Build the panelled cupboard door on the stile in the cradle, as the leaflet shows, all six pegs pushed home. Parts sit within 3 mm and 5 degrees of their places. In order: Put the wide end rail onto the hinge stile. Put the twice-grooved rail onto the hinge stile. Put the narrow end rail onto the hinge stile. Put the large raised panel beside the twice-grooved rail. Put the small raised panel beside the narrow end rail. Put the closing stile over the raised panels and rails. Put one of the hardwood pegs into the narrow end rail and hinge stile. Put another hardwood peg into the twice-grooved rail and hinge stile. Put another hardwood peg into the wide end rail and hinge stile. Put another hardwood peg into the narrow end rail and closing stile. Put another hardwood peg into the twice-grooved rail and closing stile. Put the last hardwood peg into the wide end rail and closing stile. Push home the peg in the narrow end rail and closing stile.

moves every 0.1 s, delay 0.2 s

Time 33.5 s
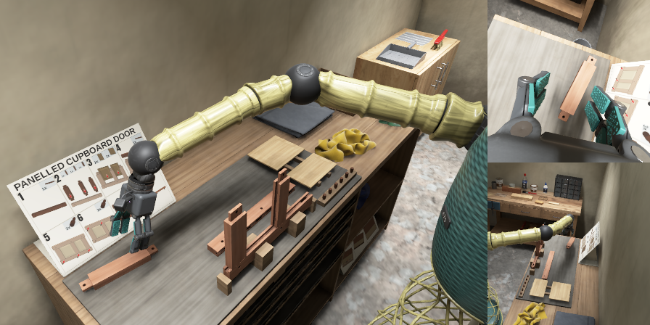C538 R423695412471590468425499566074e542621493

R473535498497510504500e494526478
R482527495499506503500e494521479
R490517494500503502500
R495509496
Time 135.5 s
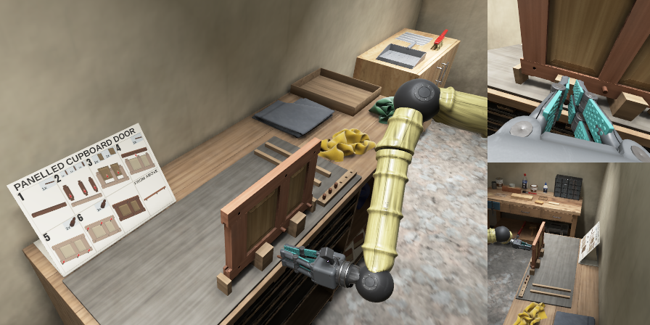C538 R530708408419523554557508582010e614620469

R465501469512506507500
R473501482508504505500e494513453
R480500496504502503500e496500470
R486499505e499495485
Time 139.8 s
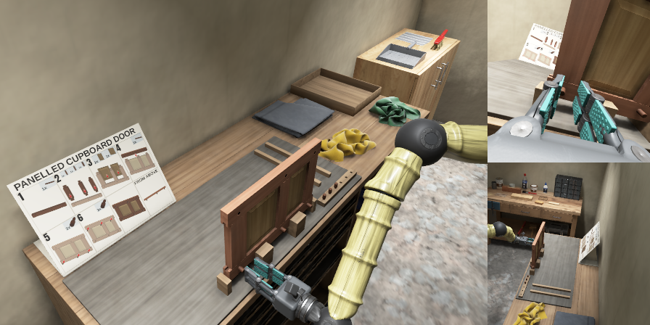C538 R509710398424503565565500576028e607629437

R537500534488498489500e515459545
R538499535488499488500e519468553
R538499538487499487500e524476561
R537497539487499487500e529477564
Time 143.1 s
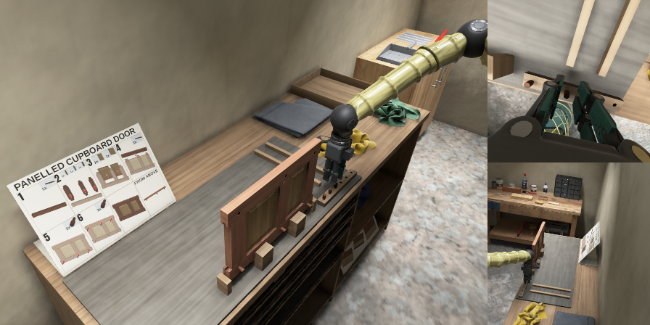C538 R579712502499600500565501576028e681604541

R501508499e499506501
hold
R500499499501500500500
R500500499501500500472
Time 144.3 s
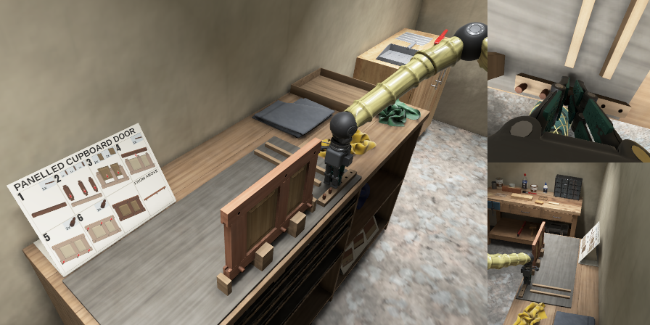C538 R579718502500600500565500576010e680606541

R500490500
R500497500
hold
hold
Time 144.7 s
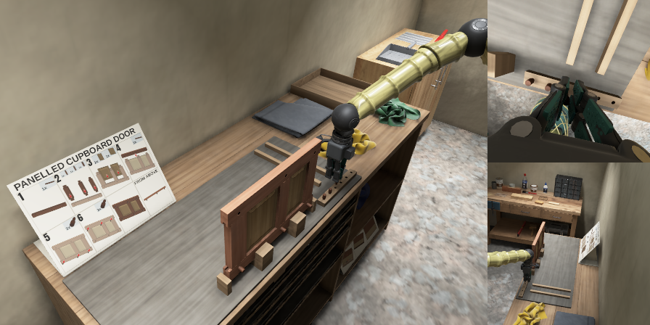C538 R579710501499600501565500576010e682603541

R497487489505500506500
R495474479510500512500
R494467474513500514500e502470491
R494469474513500514500e499474490
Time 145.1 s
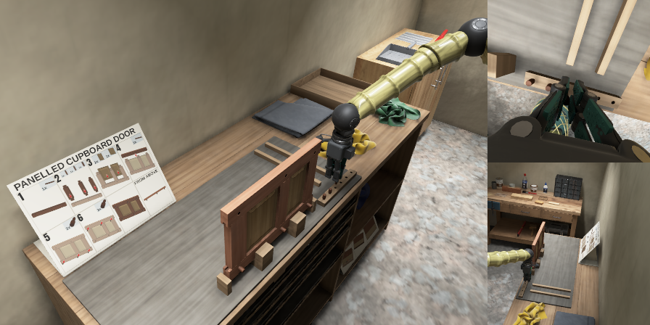C538 R579710501499600501565500576010e682602541

R493472477512500514500e497476489
R493474479512500514500e494477487
R494475478513500514500e491479486
R494476478513500514500
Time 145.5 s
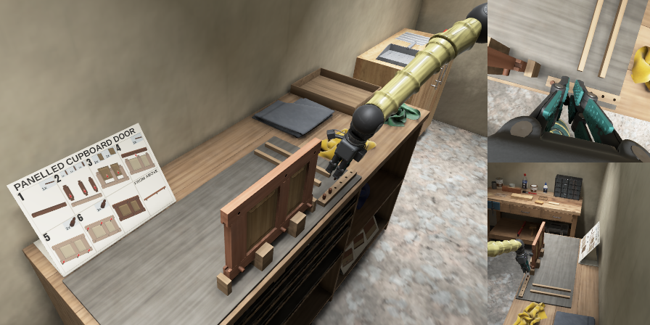C538 R576697491478596519565500576010e682590537

R494479479512500514500
R494482481512500514500
R495483483513500514500
R495484483513500514500e481493484
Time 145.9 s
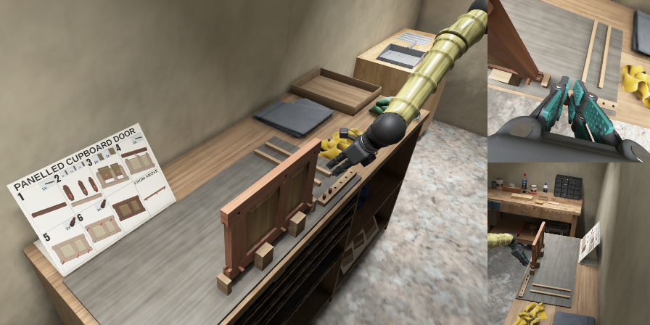C538 R574685481456582537565500576010e678581530

R495484482513500515500e478496483
R495485482513500515500e476495480
R495484482513500514500e474494477
R495483482513501514500e473495476
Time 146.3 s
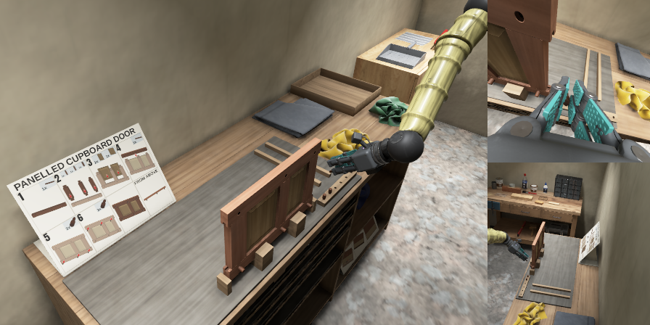C538 R572678473441563550565500576010e670577523

R495481482513501514500
R496481481513500514500
R496480481513500514500
R496479481513501514500e472487460
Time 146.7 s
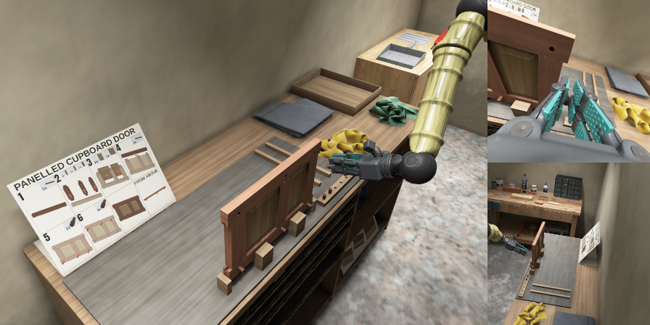C538 R569671465430539560565500576010e659575513

R495480482513501514500e472479449
R494481484512501512500e476477447
R492487492508501508500e485483461
R490493502504501505500e492489476
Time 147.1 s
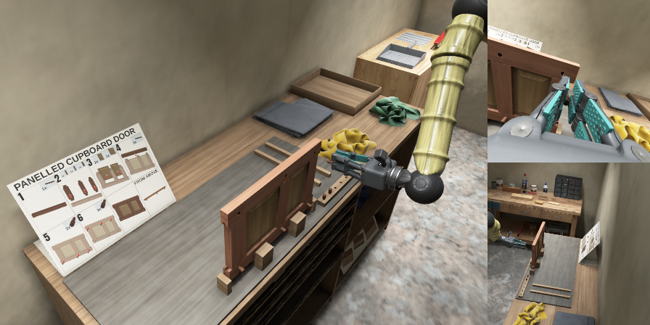C538 R568663458425515564565501576010e648569496

R491498507
R492499507
R495499504
R498500501
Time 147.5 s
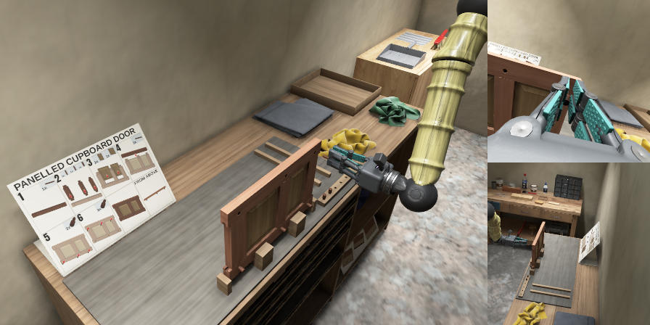C538 R564658456424500565565500576010e644564484

R499500500
hold
hold
hold
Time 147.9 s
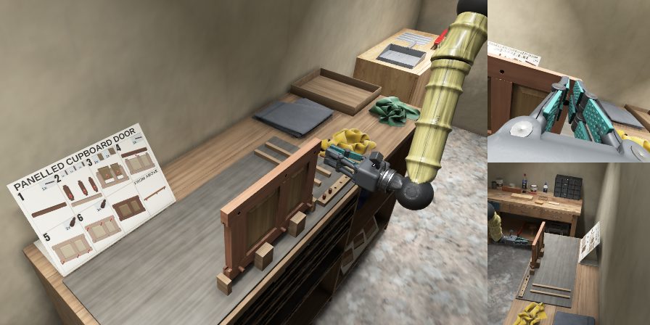C538 R562658458424500565565500576010e644564485

hold
R495499503
R491499506501500500500
R489499507
R490500507
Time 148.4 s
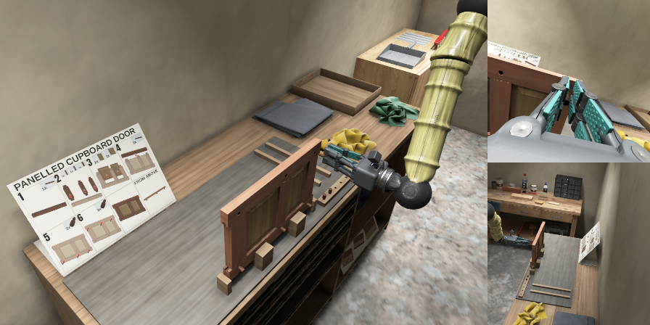C538 R561658458424500565565500576010e645564485

R491500507
R492499508
R495499505
hold
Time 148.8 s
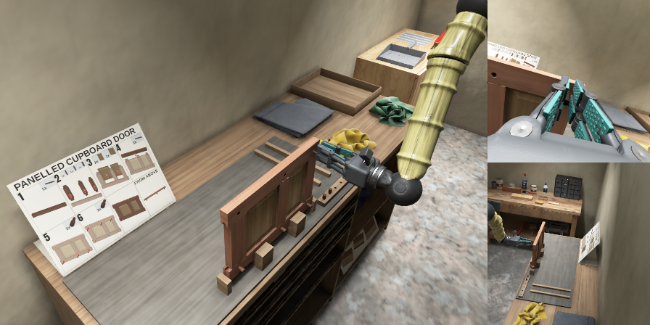C538 R557658462424500565565500576010e645564486

hold
R500500500
R499500501
R498500501
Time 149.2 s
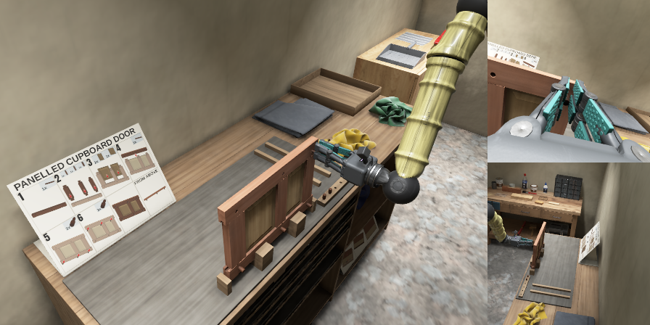C538 R556658463424500565565500576010e645564486

R498500501
R499500501
R498500502
R496499503
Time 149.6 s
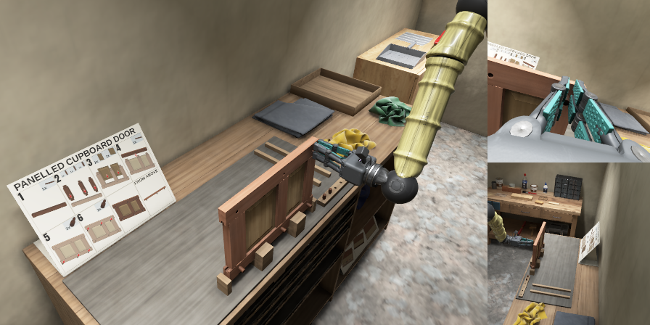C538 R555658463424500565565500576010e645565486

R495499504
R496499503
hold
R502499499
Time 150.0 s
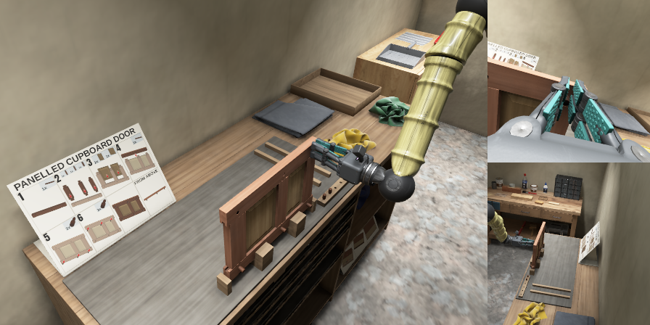C538 R553658465424500565565500576010e645565487

R504499497
R504499496
R503499497
R502500498
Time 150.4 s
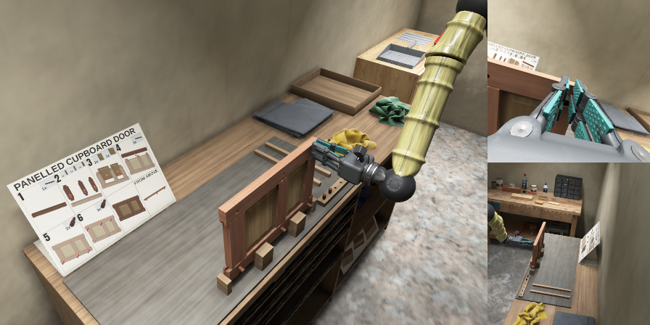C538 R554658464424500565565500576010e645564487

hold
hold
hold
R500499500500500500517
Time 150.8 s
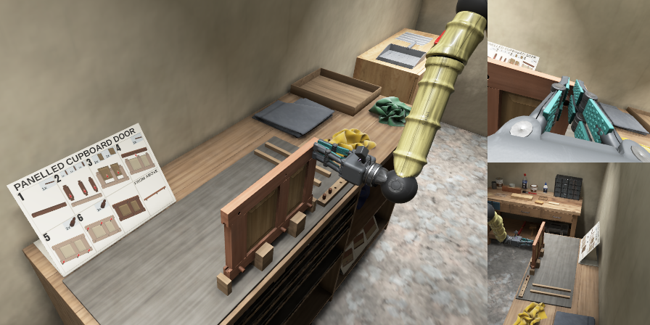C538 R555658463424500565565500576010e645564486

hold
hold
hold
hold
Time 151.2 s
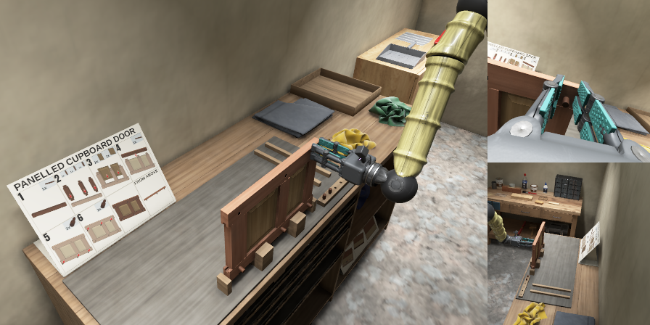C538 R555658463424500565565500576028e645564486

hold
R512501489
R523502479499501498500
R522504479495502495500
R514507486492504493500
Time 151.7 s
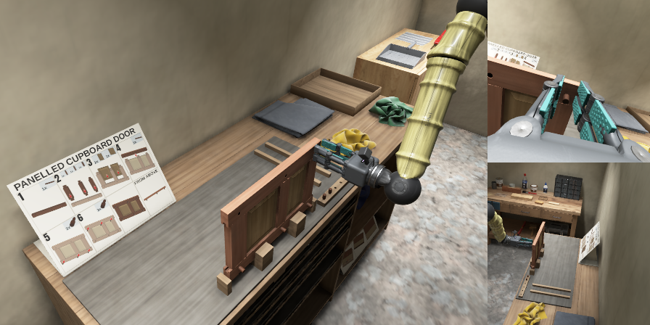C538 R558658461424500565565499576028e645564486

R508511494490505490500
R505514498488505488500e508505517
R504513499487505488500e508507519
R504513499488505488500e508507518
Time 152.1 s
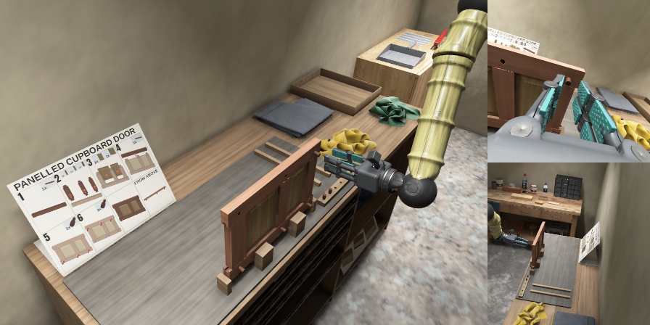C538 R564662456429518568569500572028e646564487

R504514500488504488500
R504516501487504487500
R504516504487503487500
R504517505487502487500
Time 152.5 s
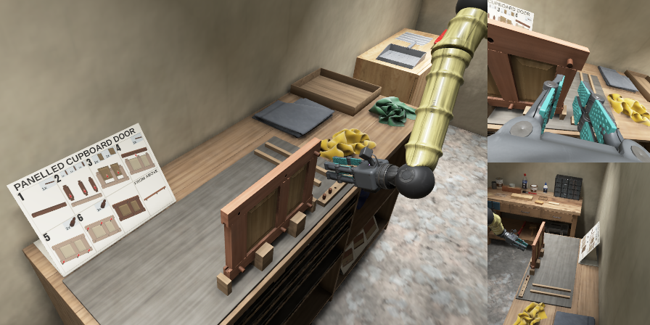C538 R566668456440542568574499567028e649567495

R505518507487501487500
R504518508487500487500e513513525
R504518508487500487500e512515525
R504519508487500487500e511516523
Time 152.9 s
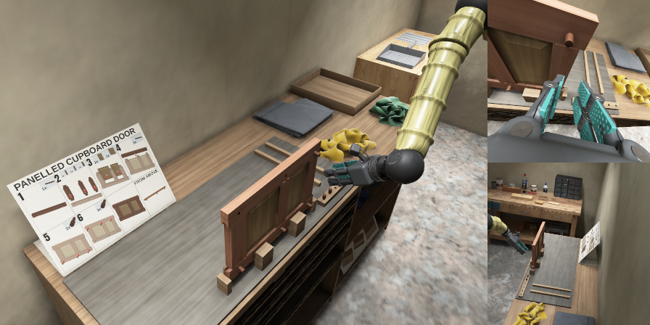C538 R568676458452565559576497565028e654570503

R504519510487500487500e512517523
R505520513487499488500e513519524
R504520518487499488500e515520525
R504522522487498488500e516523526
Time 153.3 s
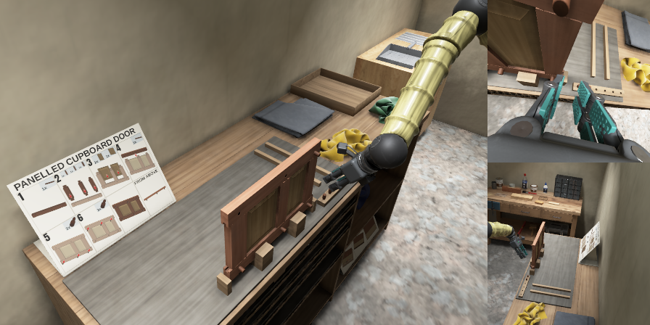C538 R569684462467583545575494566028e658577513

R504523527486497488500e519526528
R504523531486497489500e521528529
R504524536486497490500e521531528
R504525538486496490500e521531526
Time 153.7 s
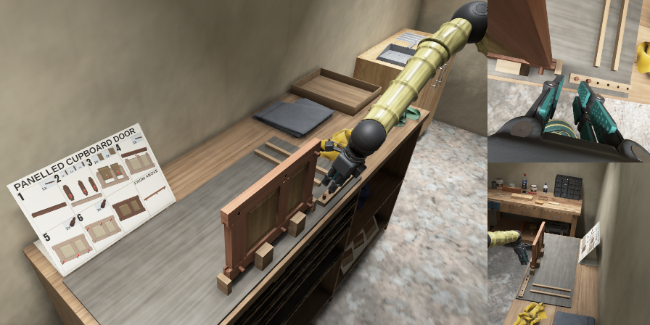C538 R571694473482595527572494570028e665587525

R504526539486495491500e518531522
R503525536487496492500e514531518
R502521525491497494500
R501516512496498497500
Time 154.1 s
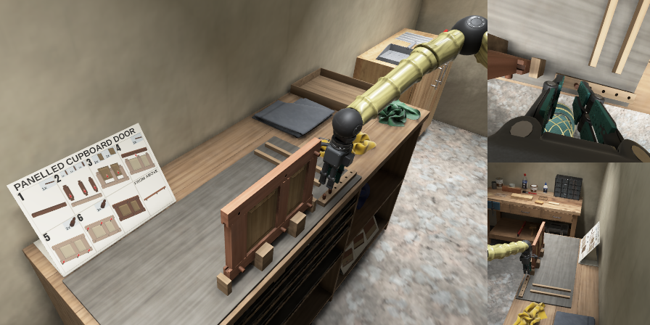C538 R572705489495600506567499575028e673600536

R500510503
R500505500500500500500
hold
hold
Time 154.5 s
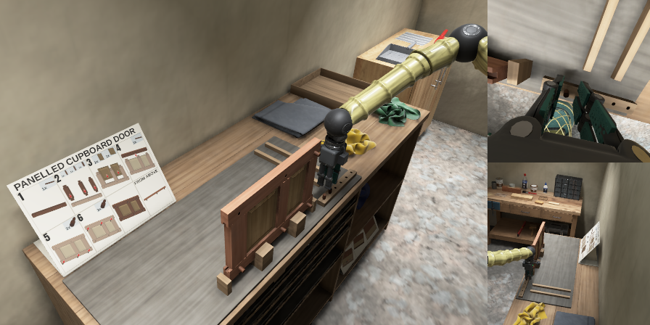C538 R572711494499600500565500576028e675607539

R500500499
hold
hold
hold
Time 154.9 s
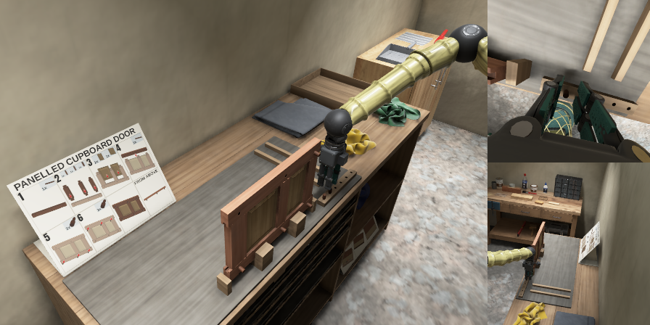C538 R572711495499600500565501576028e675607539

R500506500
R501512499
R501515498
R500514499e495508499
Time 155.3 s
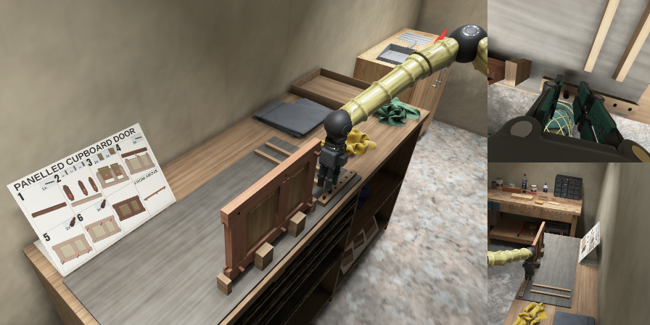C538 R573713494499600500565501576028e675607539

R500509500e499507501
hold
hold
R501499499501500500472
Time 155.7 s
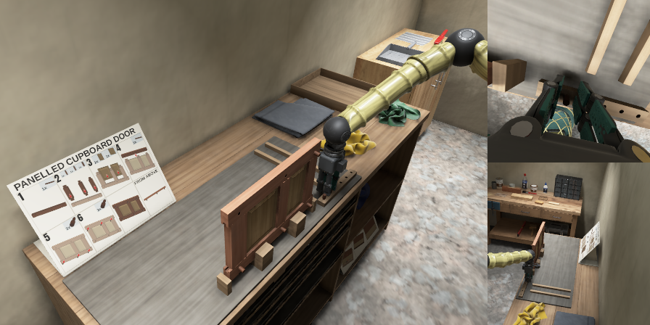C538 R573718494499600500565501576028e673610538

hold
hold
hold
R500498499
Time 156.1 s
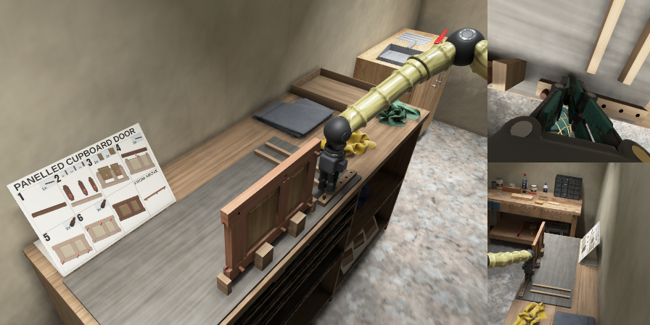C538 R573718494499600501565500576011e673610538

R500492499
R500485499
R500481500
R500482500e504495501
R499489500
